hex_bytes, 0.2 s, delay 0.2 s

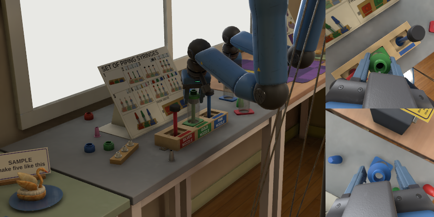R 265 601 2113, 1 92 40, 100 0 -2, 69. L 91 560 1723, -7 89 46, 99 1 14, 44. Base. Camera 1554, -1 33 95, 100 3 0

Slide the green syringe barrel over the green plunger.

8008008008008008004528057FB8347F17CE7F5A1D800800800
